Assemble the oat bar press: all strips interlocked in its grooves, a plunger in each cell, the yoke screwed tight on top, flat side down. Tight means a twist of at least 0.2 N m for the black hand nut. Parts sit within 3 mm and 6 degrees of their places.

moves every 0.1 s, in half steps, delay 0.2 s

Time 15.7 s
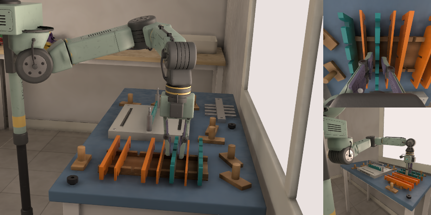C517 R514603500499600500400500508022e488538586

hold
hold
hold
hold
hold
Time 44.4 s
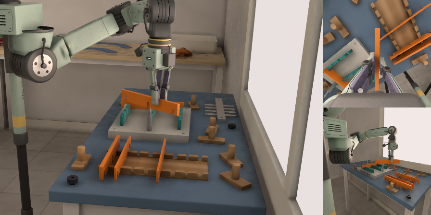C517 R502578539500600500446500416009e464528621

R513508595500444502500e436494548
R510518585502454500500e445502541
R507536556502470500500e466514529
R504552524500488500500
R501554506
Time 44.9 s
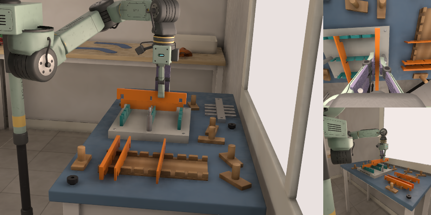C517 R504582562500600500491500400009e449528634

R500544500
R500526498502500500500
hold
R500500500500500500500
hold
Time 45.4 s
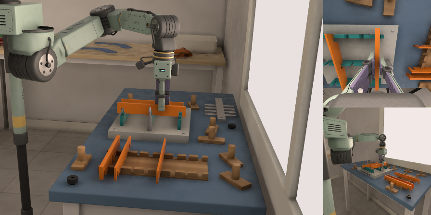C517 R504591563500600500492500400009e450533635

hold
R498502500
R498506500
R498516500
R500524498
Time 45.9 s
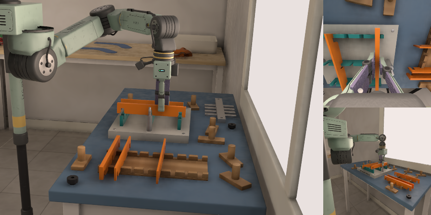C517 R504592563500600500492500400009e450533635

R500532498e504506500
R500534500
R500528500
R500518500
R500510500
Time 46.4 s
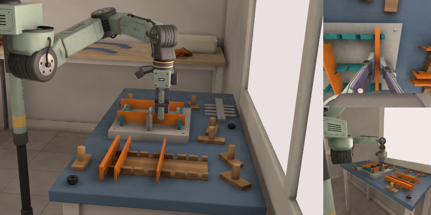C517 R504599563500600500492500400009e450535635

hold
hold
hold
R500500500500500500513
hold
hold
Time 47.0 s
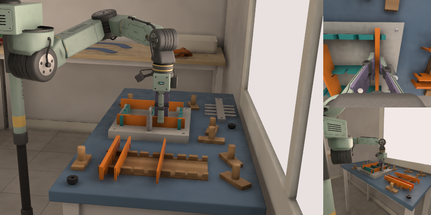C517 R504601563500600500492500400009e451537636

hold
hold
hold
R500486500
R500460500
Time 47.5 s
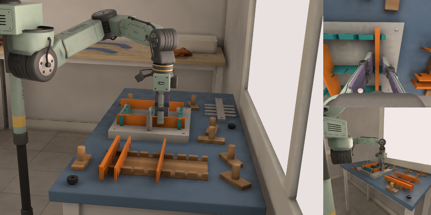C517 R504601563500600500492500400022e451537636

R501442488500506500495
R499444466500516500500
R500458438500532500500e541478462
R500474414500550500500e561486446
R501486400500562500500e571498439
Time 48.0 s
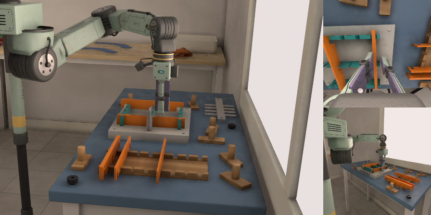C517 R504590558500600500483500401017e455532631

R501496401500566500500e572510435
R500500408500566500500e566514436
R500500410500566500500e560512434
R500500410500566500500e556512431
R500502414498564500500e550514431
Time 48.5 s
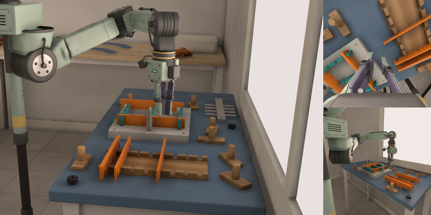C517 R504587535500600500436500423017e470533618

R500502412498564500500e548516427
R499504406498566500500e547514415
R501512403500562498500e541514416
R501522401498558498500e536520414
R499532422498544500500e528522427
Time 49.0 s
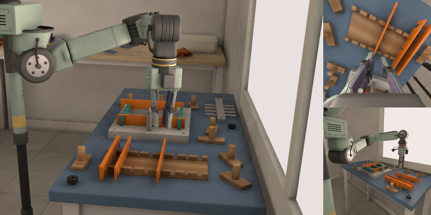C517 R504587510499600500403499474017e484536597

R500536454500524500500
R500528480500510498500
R501514494
hold
hold
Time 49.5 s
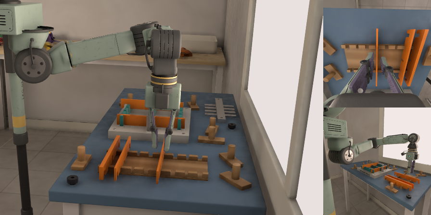C517 R504595493500600501400500508017e491541581

R500500500
R500508500
R500522500
R500534500
R500542500
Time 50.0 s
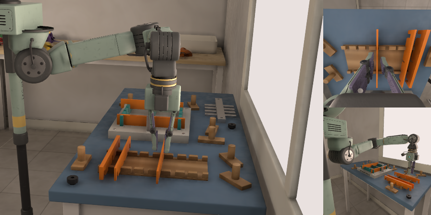C517 R504596492500600500400500508017e491542581

R500540500
R500526500e500506504
R500512500498500500483
R500504500
hold
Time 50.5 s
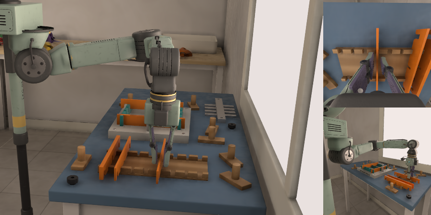C517 R505605492500600500400500508017e491546582

hold
hold
hold
hold
hold
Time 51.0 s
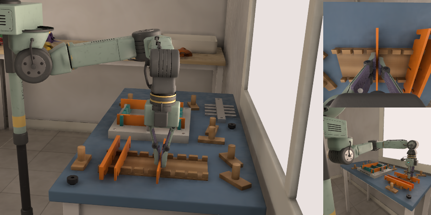C517 R505606492500600500400500508004e491547582

R500484502
R500454504500498500500
R500424518500494500500
R502404540502486500500e481448530
R502408564502474502500e472448551
